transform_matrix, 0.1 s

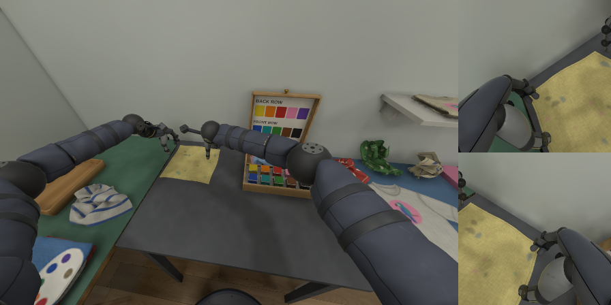R 672 147 886, 2 16 -99, 100 -4 2, 59, tips 15 10 124, 24 84 125, 6 84 125, -10 41 67, -21 39 60. L 687 333 886, 0 -16 -99, -99 14 -2, 59, tips 15 -10 125, 24 -84 125, 6 -84 126, -10 -40 66, -21 -39 60. Base. Head 5 42. Camera 134 7 1370, 74 7 -67, 9 -100 0
right matrix: 0.032 0.999 0.025 0.672 0.987 -0.035 0.156 0.147 0.157 0.020 -0.987 0.886; gripper: 0.059; thumb: 0.015 0.010 0.124; index: 0.024 0.084 0.125; middle: 0.006 0.084 0.125; ring: -0.010 0.041 0.067; little: -0.021 0.039 0.060
left matrix: -0.144 -0.990 0.001 0.687 -0.977 0.142 -0.158 0.333 0.156 -0.024 -0.987 0.886; gripper: 0.059; thumb: 0.015 -0.010 0.125; index: 0.024 -0.084 0.125; middle: 0.006 -0.084 0.126; ring: -0.010 -0.040 0.066; little: -0.021 -0.039 0.060
base: 0.000 0.000 0.000
head: 0.088 0.731

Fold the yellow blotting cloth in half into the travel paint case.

right matrix: 0.032 0.999 0.025 0.672 0.987 -0.036 0.156 0.147 0.157 0.020 -0.987 0.884
left matrix: -0.144 -0.990 0.001 0.687 -0.977 0.142 -0.158 0.334 0.156 -0.024 -0.987 0.884; little: -0.022 -0.039 0.060
head: 0.090 0.732
